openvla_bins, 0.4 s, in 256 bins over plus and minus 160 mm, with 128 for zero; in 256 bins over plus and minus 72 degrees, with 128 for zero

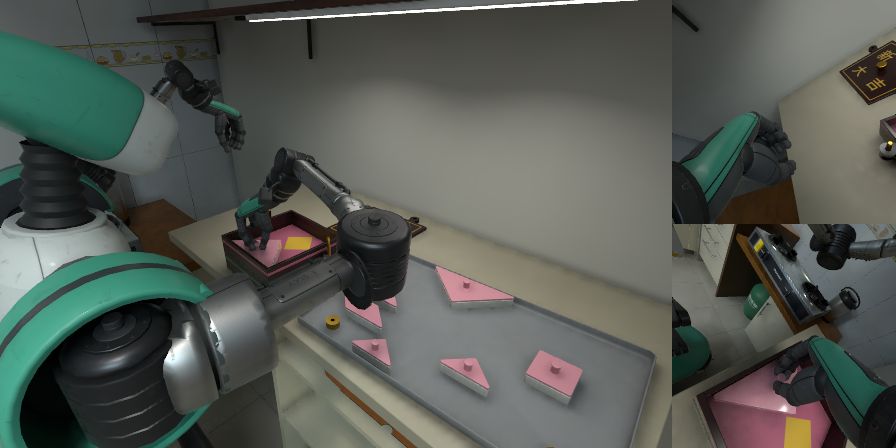R -177 45 878, 4 87 50, -95 -12 28, 6, tips 15 35 124, 24 56 126, 7 56 126, -10 42 58, -22 41 52. L -283 -213 1060, 4 89 46, -61 39 -70, 18, tips 15 -30 124, 21 -63 125, 4 -63 125, -12 -64 121, -28 -65 109. Base. Camera 529, -3 -89 -46

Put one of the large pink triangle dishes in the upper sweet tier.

128 130 129 128 128 128 0 128 128 128 128 128 128 128 128 128 128 128 128 128 128 128 128 128 128 128 128 128 49 128 128 128 128 128 128 128 128 128 128 128 128 128 128 128 128 128 128
